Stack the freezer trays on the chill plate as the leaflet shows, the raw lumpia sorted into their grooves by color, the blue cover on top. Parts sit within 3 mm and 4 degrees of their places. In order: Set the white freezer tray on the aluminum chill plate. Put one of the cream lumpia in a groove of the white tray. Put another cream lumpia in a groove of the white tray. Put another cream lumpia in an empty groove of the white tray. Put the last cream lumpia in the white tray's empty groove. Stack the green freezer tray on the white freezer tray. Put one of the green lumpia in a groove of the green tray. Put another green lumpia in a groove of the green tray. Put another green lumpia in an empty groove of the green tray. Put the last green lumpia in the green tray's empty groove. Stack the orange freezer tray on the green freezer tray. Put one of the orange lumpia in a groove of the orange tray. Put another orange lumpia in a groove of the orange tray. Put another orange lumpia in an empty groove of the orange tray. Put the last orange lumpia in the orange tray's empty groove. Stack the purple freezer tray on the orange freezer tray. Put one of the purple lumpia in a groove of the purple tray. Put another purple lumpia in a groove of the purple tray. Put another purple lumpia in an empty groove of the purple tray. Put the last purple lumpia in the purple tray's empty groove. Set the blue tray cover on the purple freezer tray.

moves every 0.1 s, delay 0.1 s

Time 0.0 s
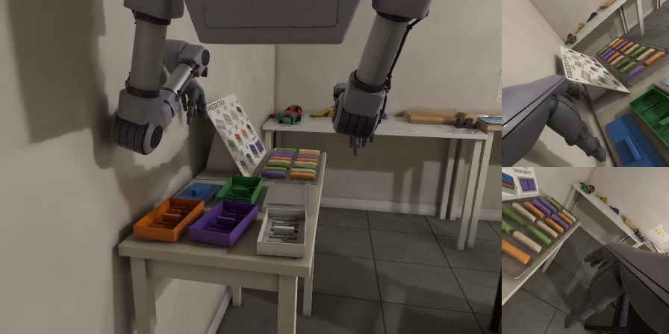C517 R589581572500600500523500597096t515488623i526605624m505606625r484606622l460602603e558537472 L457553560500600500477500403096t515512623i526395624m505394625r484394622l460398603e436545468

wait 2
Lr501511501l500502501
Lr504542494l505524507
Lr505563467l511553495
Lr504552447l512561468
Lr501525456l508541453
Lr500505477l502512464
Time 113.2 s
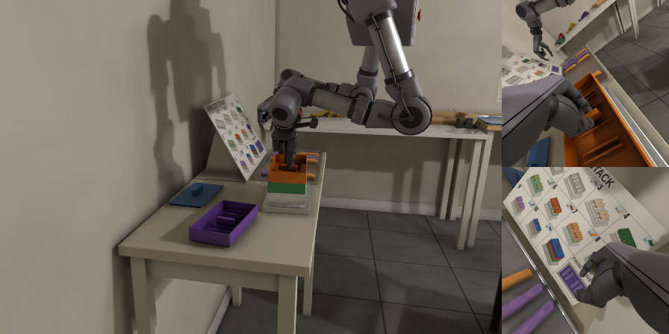C517 R520582672502600501402503483013t514527625i522566625m505543574r489540566l473537560e611543638 L530586540500600501485501401008t515466624i521443626m505442625r488457556l472460551e600540496

Lt499506499i500497500m500497499
Lt500502500i500497500m500496500l500499500
L500501500i500497500
Lt500499501i500497500m500497501
L500500500i500497500
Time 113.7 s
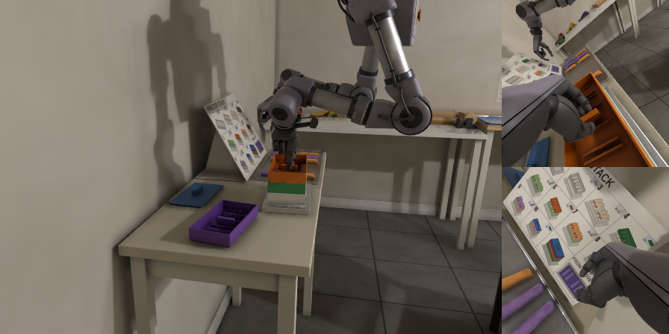C517 R520582672502600501402503483013t514527625i522566625m505543574r489540566l473537560e611543638 L530586540500600501485501401020t514472624i522438626m505437624r488457556l472460551e600540496

hold
Lt500499500
hold
hold
R516503505t500498499i500502500 L495485498500498500500t501500500r500503510l501504507
R533506510499499501500 L488469495500496500500
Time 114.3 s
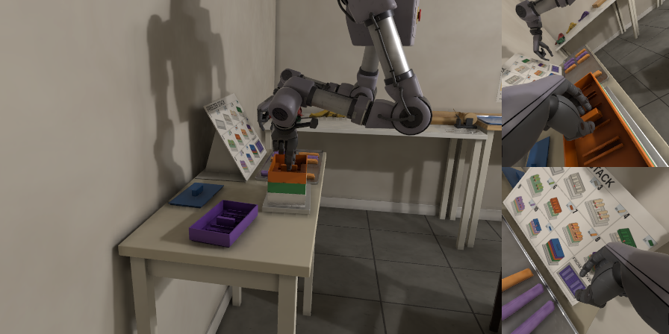C517 R520582672502600501402502482013t514527625i522566625m505543574r489540566l473537560e611543638 L530585540500600501486501401021t514471624i522435626m505435625r488457556l472459551e600540496

R548510514499498502500 L472464489500492500500
R556511516499497502500 L457467483500488500500t501500500l500500504
R558512516499497502500 L457473482499487500500l500499502
R561512518499497502500 L467478487500490500500
R561511519498498502500 L483489495501494500500
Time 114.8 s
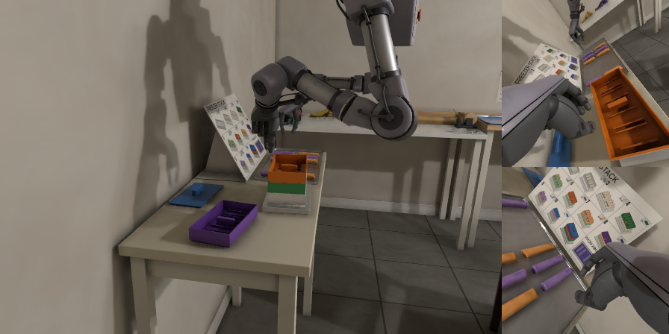C517 R547588680499600500402500478015t514525624i522568625m505543574r489540566l473537560e640530653 L513569533500600500503500400021t515471624i522435626m505435625r489460566l473463559e581540473

R559511518498498502500 L493496497
R558511518499498502500
R554511517499498502500 L500501500
R546509514499498501500
R537507512
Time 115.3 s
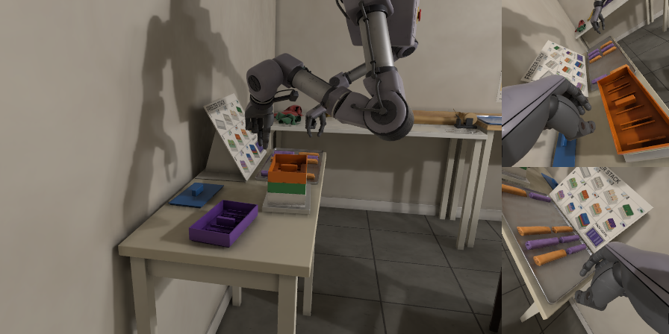C517 R576594688496600498403496475016t514525624i522568625m505543574r489540566l473537560e658495672 L510567532500600501506501400021t515471624i522435626m505435625r489460566l473462559e575537465

R522504507499499500500
R508501502
hold
hold
R500500500
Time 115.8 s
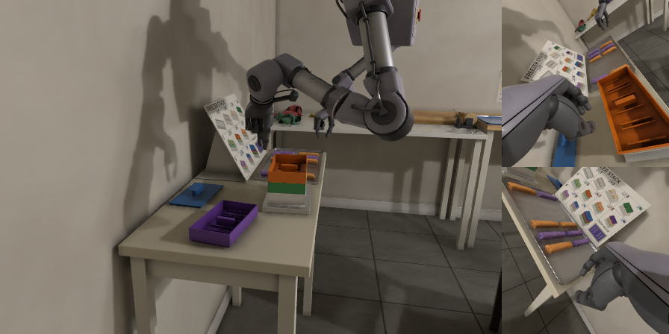C517 R584595690496600498404495473016t514525624i522568625m505543574r489540566l473537560e655485679 L510567532500600501506501400021t515471624i522435626m505435625r489460566l473462559e575537465

hold
B498500502
B493500509
B485500520
B476501532
B467501543
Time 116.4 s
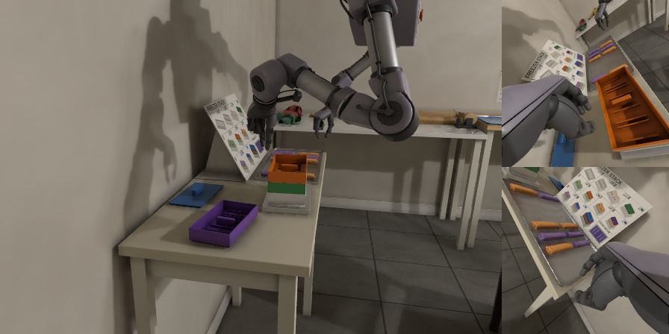C517 R583595689496600497404495471016t514525624i522568625m505543574r489540566l473537560e654485679 L513567529500600501509501400021t515471624i522435626m505435625r489460566l473462559e579537464

B460500553
B453499562
B447499570
B442499576
B440499580
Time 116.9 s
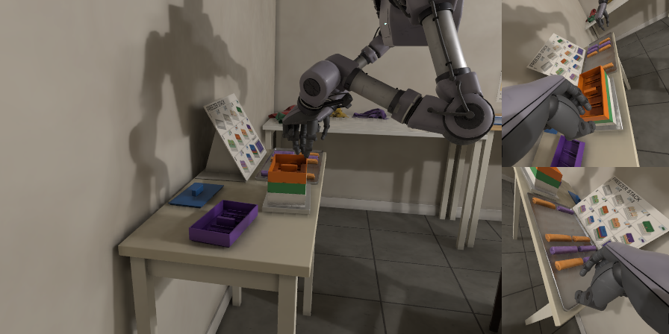C517 R577595676497600496412495453016t514525624i522568625m505543574r489540566l473537560e648485680 L539567505500600501528501404021t515471624i522435626m505435625r489460566l473462559e618537454

B440498581
B438498583
B439498580
B443499576
B447499571
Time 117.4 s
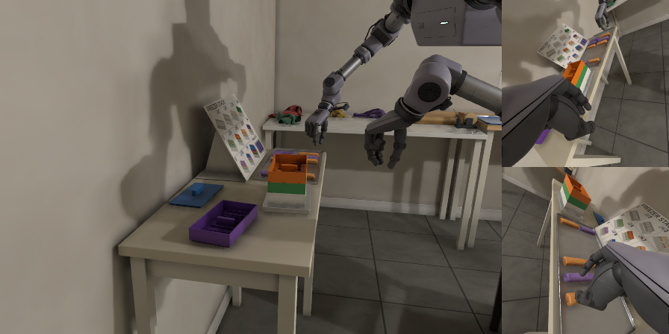C517 R573595655498600496430495429016t514525624i522568625m505543574r489540566l473537560e640485680 L586567481500600501555501416021t515471624i522435626m505435625r489460566l473462559e676537454

B451499566
B458500555
B466500546
B474501536
B483501524
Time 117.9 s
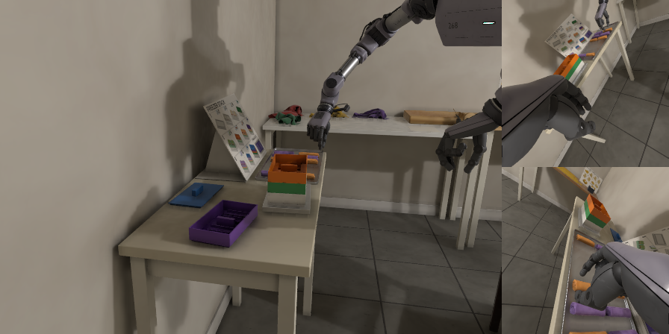C517 R573595639499600495447495415016t514525624i522568625m505543574r489540566l473537560e633485678 L625567472499600501572501431021t515471624i522435626m505435625r489460566l473462559e718537466

B491501512
hold
hold
hold
hold
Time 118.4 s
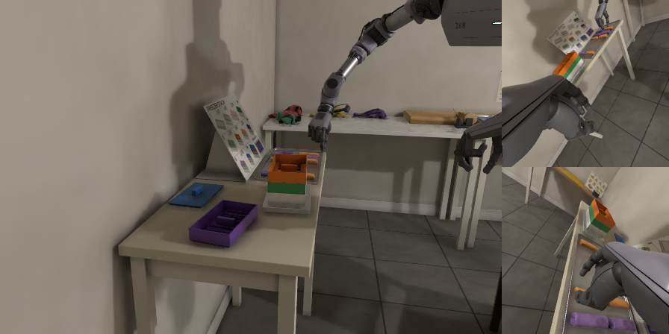C517 R573595635499600495451495413016t514525624i522568625m505543574r489540566l473537560e632485677 L633567471499600501575501434021t515471624i522435626m505435625r489460566l473462559e726537470

hold
R484507503
R468515507
R463519506500501500500
R467517506
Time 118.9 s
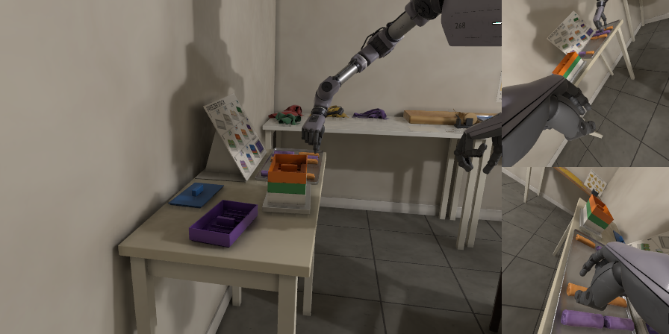C517 R565599637499600495451495413016t514525624i522568625m505543574r489540566l473537560e636496674 L633567471499600501575501434021t515471624i522435626m505435625r489460566l473462559e726537470

R480511504
R492504501
hold
hold
R500506500
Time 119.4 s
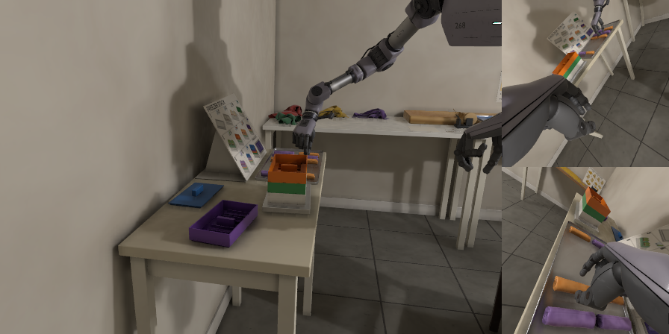C517 R558602638499600495450495413016t514525624i522568625m505543574r489540566l473537560e635509666 L633567471499600501575501434021t515471624i522435626m505435625r489460566l473462559e726537470

R500513501
R500515500
R499513501
R499507501500500500500
R500503500
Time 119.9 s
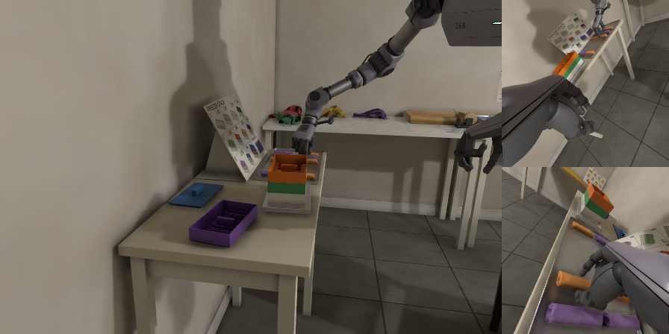C517 R558608639499600495450495413016t514525624i522568625m505543574r489540566l473537560e635515662 L633567471499600501575501434021t515471624i522435626m505435625r489460566l473462559e726537470

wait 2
Rt501501500i500499500
Rt501504500i500496500
hold
Ri500496500
Rt500503500i500496500
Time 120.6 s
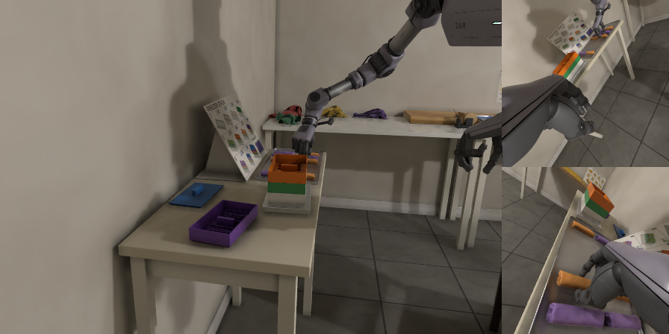C517 R558608639499600495450495413011t515528624i522565625m505543574r489540566l473537560e635516662 L633567471499600501575501434021t515471624i522435626m505435625r489460566l473462559e726537470

Ri500496500
Rt500503500i500499500
Rt500501500i500497499
Rt500505499i499493498m500500497r500500497l500500498
hold
R500498499t500507498i499493498m500500497r500500497l500500497
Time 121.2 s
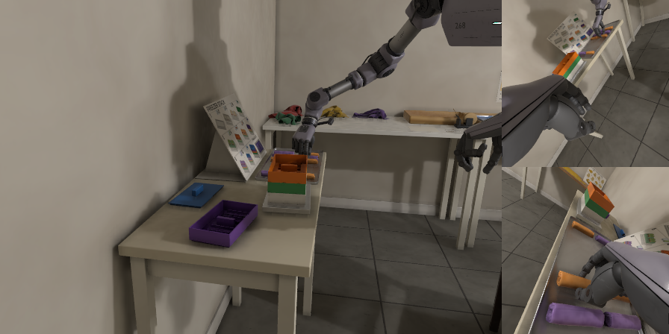C517 R558608639499600495450495413008t515530624i522561625m505543572r489540565l473537559e635516662 L633567471499600501575501434021t515471624i522435626m505435625r489460566l473462559e726537470

R497487492501500500500t501507498m500500497r500500497
R494476482502500500500m500500497r500500497l500500498
R489473465503499499500m500500497l500500498
R485476449505499499500m500500497r500501497l500500498
R482477438506499499500
